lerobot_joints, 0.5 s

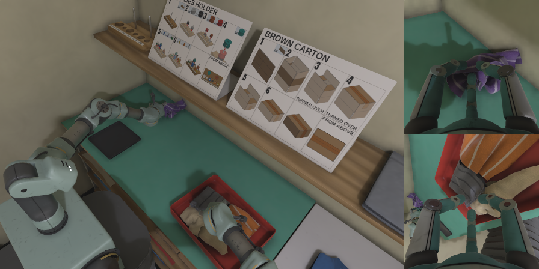R joints 111 56 -118 133 -128 58 60, 461 -177 132, 41 33 -85, -88 -8 -46, 29, tips 0 -23 146, 19 12 147, -20 11 146. L joints 90 36 -132 57 -162 53 51, 751 518 60, 68 57 -46, 71 -37 60, 20, tips 0 18 147, 16 -9 146, -16 -9 146. Torso joints 296. Base. Camera 47 -437 1043, 53 46 -71, 70 -71 6
{"right_j1.pos": 111.1, "right_j2.pos": 55.9, "right_j3.pos": -118.4, "right_j4.pos": 133.1, "right_j5.pos": -128.0, "right_j6.pos": 58.5, "right_j7.pos": 60.5, "right_grip.pos": 21, "right_thumb_x.pos": 0.0, "right_thumb_y.pos": -22.7, "right_thumb_z.pos": 146.3, "right_index_x.pos": 19.4, "right_index_y.pos": 11.6, "right_index_z.pos": 146.6, "right_middle_x.pos": -19.7, "right_middle_y.pos": 11.4, "right_middle_z.pos": 146.4, "left_j1.pos": 89.6, "left_j2.pos": 35.7, "left_j3.pos": -132.1, "left_j4.pos": 57.0, "left_j5.pos": -162.3, "left_j6.pos": 53.0, "left_j7.pos": 51.5, "left_grip.pos": 14, "left_thumb_x.pos": 0.0, "left_thumb_y.pos": 18.2, "left_thumb_z.pos": 147.0, "left_index_x.pos": 15.9, "left_index_y.pos": -8.7, "left_index_z.pos": 146.3, "left_middle_x.pos": -15.9, "left_middle_y.pos": -8.8, "left_middle_z.pos": 146.4, "t1.pos": 296.0, "forward.pos": 0.0, "left.pos": 0.0, "turn_left.pos": 0.0}

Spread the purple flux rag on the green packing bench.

{"right_j1.pos": 111.1, "right_j2.pos": 55.9, "right_j3.pos": -118.4, "right_j4.pos": 133.1, "right_j5.pos": -128.1, "right_j6.pos": 58.5, "right_j7.pos": 60.5, "right_grip.pos": 21, "right_thumb_x.pos": 0.0, "right_thumb_y.pos": -21.9, "right_thumb_z.pos": 146.3, "right_index_x.pos": 19.5, "right_index_y.pos": 11.8, "right_index_z.pos": 146.6, "right_middle_x.pos": -19.1, "right_middle_y.pos": 11.4, "right_middle_z.pos": 146.4, "left_j1.pos": 86.9, "left_j2.pos": 32.9, "left_j3.pos": -130.3, "left_j4.pos": 48.7, "left_j5.pos": -158.2, "left_j6.pos": 48.4, "left_j7.pos": 48.8, "left_grip.pos": 14, "left_thumb_x.pos": 0.0, "left_thumb_y.pos": 18.2, "left_thumb_z.pos": 147.0, "left_index_x.pos": 16.2, "left_index_y.pos": -8.8, "left_index_z.pos": 146.5, "left_middle_x.pos": -16.2, "left_middle_y.pos": -8.9, "left_middle_z.pos": 146.5, "t1.pos": 296.0, "forward.pos": 0.0, "left.pos": 0.0, "turn_left.pos": 0.0}
